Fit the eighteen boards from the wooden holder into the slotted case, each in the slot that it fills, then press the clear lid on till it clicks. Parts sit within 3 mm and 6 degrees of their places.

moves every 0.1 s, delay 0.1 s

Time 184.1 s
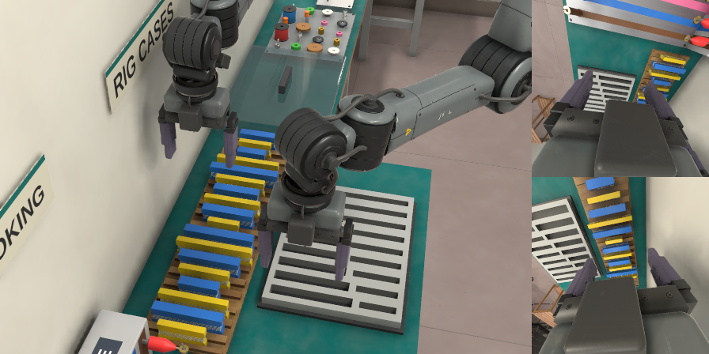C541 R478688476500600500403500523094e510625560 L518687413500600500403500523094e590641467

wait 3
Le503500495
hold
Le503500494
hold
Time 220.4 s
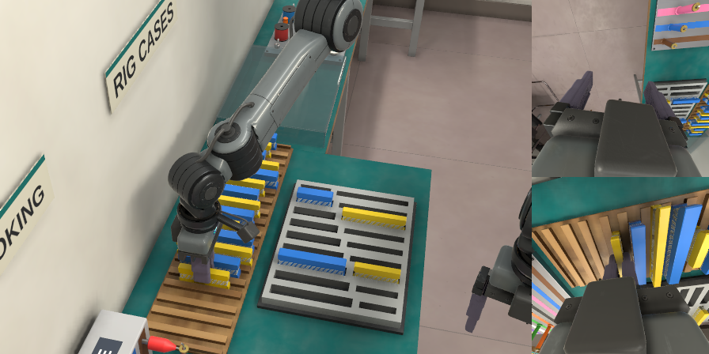C541 R479733451500600500523500597011e532643515 L583687382500600500412500548094e633643456

R503475501
R508473501
R522480503
R537489504500500500500
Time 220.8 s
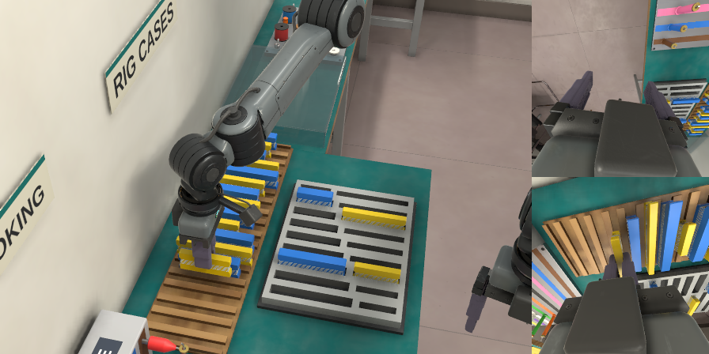C541 R481722451500600500523500597011e535644521 L583687382500600500412500548094e633643456

R547497506
R551500507
R551500507e510498526
R551500506
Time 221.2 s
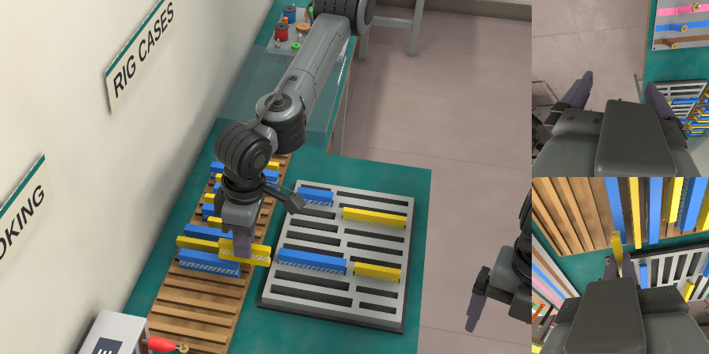C541 R502720453500600500523500597011e541644532 L583687382500600500412500548094e633643456

R551501506
R552501506
R551500507
R551500507
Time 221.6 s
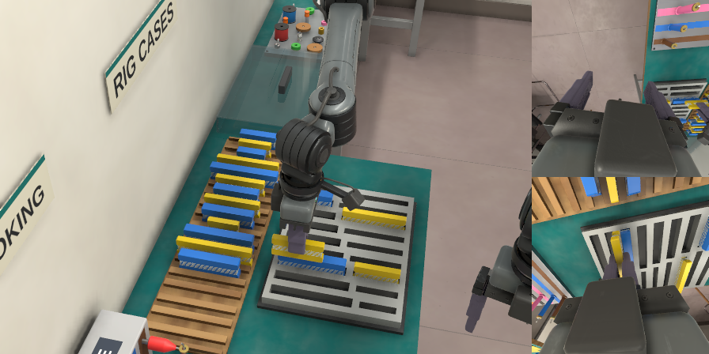C541 R525721456500600500523500597011e543643540 L583687382500600500412500548094e633643456

R552500507
R550501506
R543505505
R533510503
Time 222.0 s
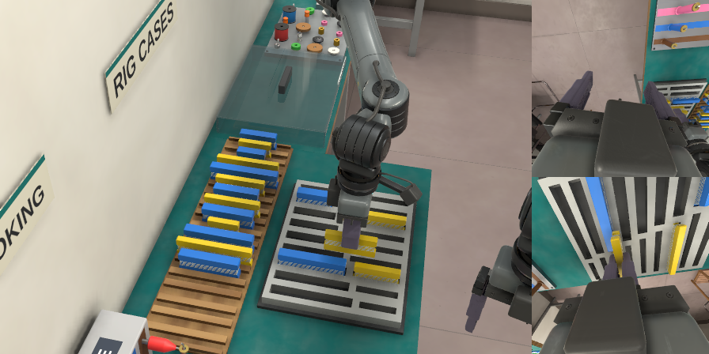C541 R547721459500600500523500597011e543642542 L583687382500600500412500548094e634643456

R520516502
R509519501
R502512500
hold
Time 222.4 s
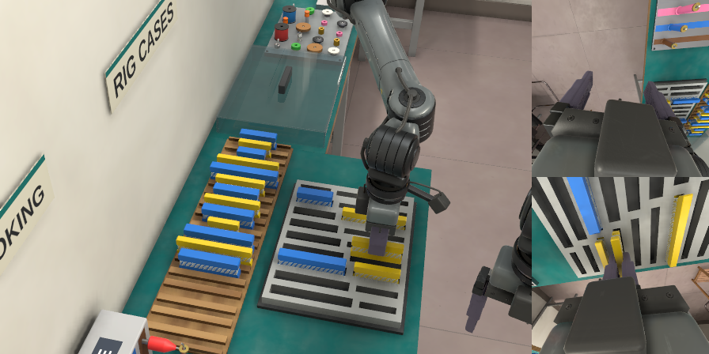C541 R555728460500600500523500597011e548642540 L583687382500600500412500548094e634643456

hold
R500500501
hold
hold
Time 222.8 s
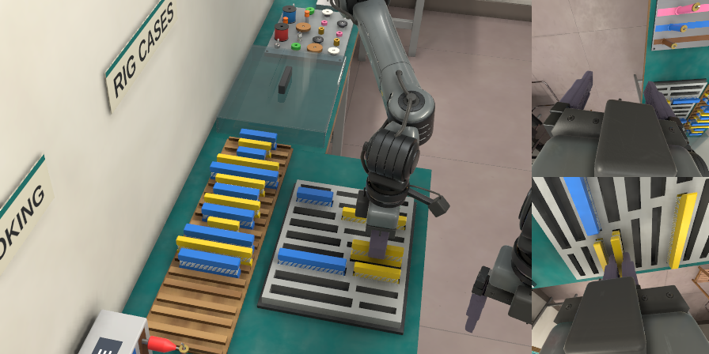C541 R555728460500600500523500597011e548642541 L583687382500600500412500548094e634643456

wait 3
R500502500
R500505500e498501500
R500508500e500501499
R499510501
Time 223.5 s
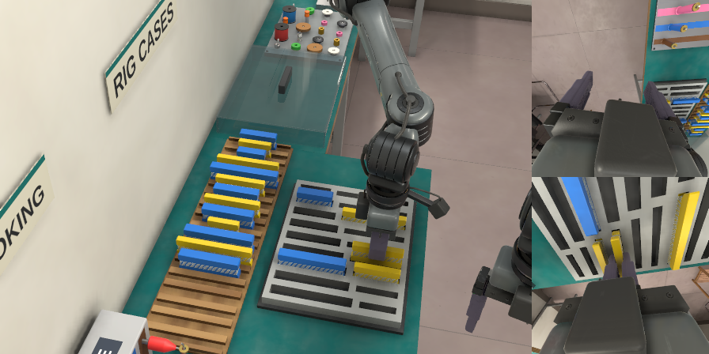C541 R555730460500600500523500597011e548642540 L583687382500600500412500548094e633643456

R501509500
R501508500500500500510
R500505500500500500507
hold
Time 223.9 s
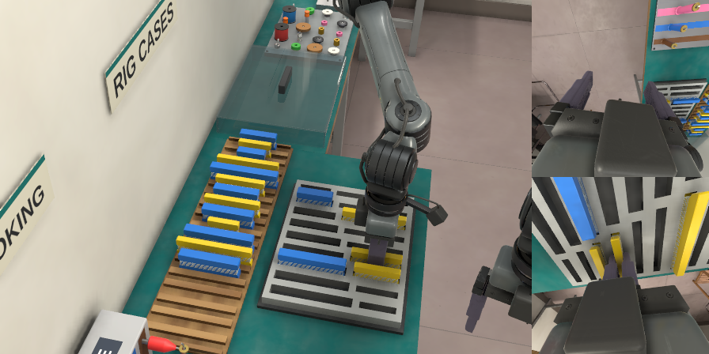C541 R555733460500600500523500597014e550642539 L583687382500600500412500548094e633643456

hold
R500499500
R500490500
R498479500500500500506
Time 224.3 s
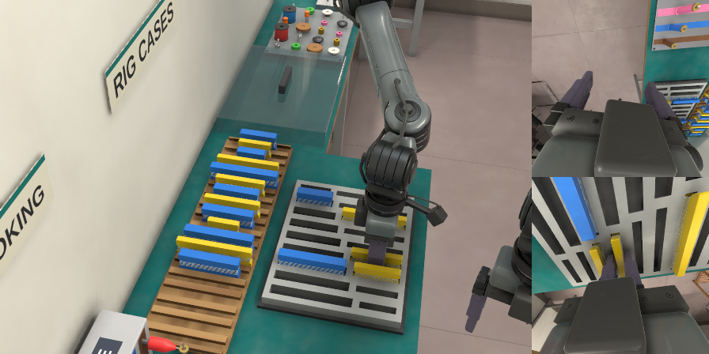C541 R555732460500600500523500597018e549642540 L583687382500600500412500548094e633643456

R490474500
R480475499
R467485498
R456495498
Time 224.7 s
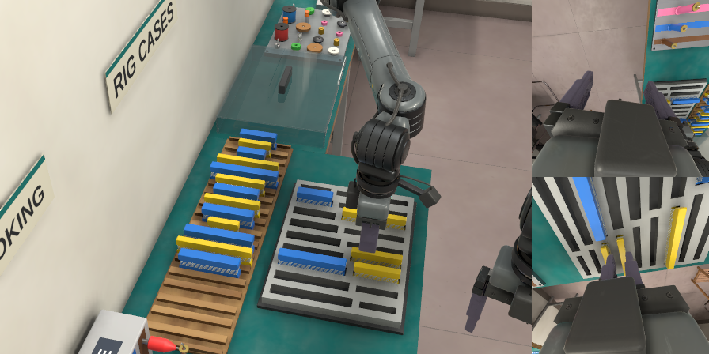C541 R546722459500600500523500597024e543642543 L583687382500600500412500548094e633643456

R452500499
R452500499
R452500499
R451499498
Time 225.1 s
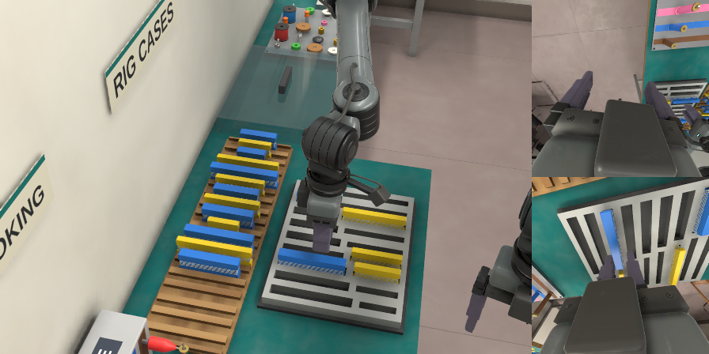C541 R525722459501600500523500597024e544642542 L583687382500600500412500548094e633643456

R452500498
R452500499
R452500499
R452500499
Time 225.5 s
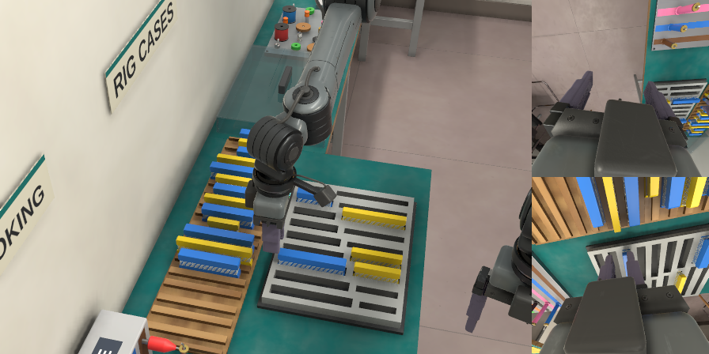C541 R504722459501600500523500597024e544643535 L583687382500600500412500548094e634643456

R452499498
R453501498
R462510499
R474517499
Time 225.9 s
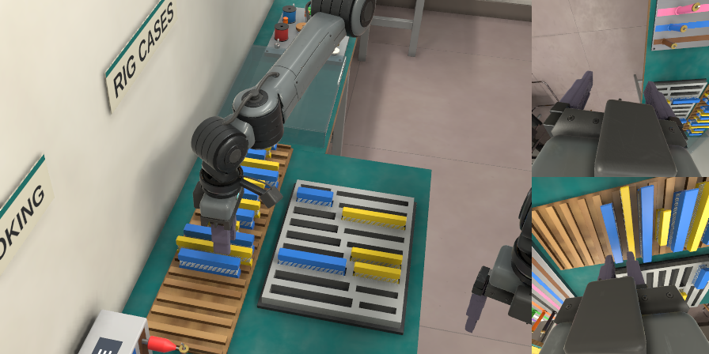C541 R484724458501600500523500597024e538644526 L583687382500600500412500548094e634643456

R488513500
hold
hold
R500500500
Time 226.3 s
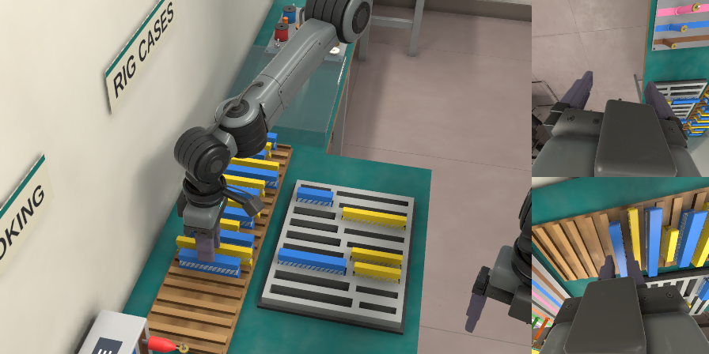C541 R481727459500600500523500597024e537644523 L583687382500600500412500548094e634643456

R500501500
R500509500
R500516500
R500515500
R500511500
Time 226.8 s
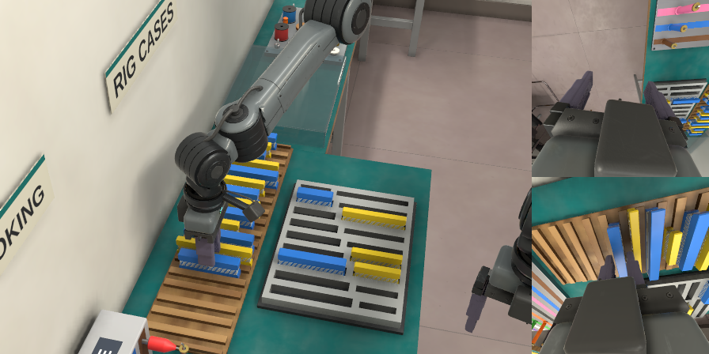C541 R481732458500600500523500597024e536644521 L583687382500600500412500548094e633643456

hold
R500502500
hold
R500500500500500500476
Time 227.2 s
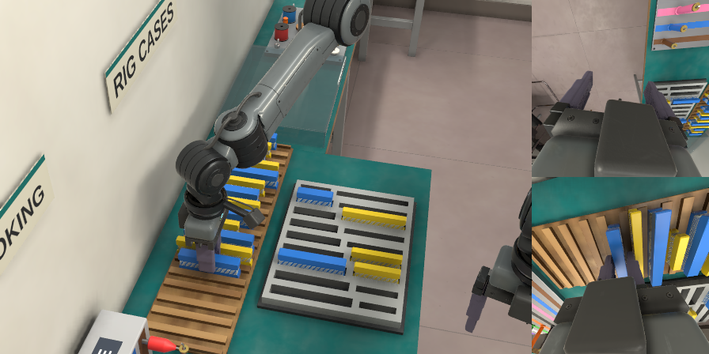C541 R481734459500600500523500597024e536644521 L583687382500600500412500548094e633643456

hold
hold
hold
hold
hold
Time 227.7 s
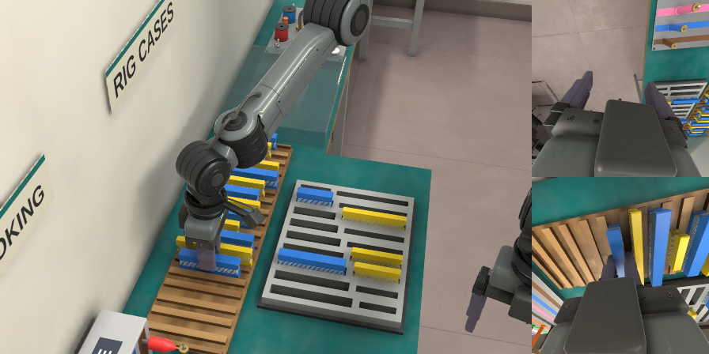C541 R481734458500600500523500597017e536644521 L583687382500600500412500548094e633643456

hold
hold
R500495500
R500485500
R501477501
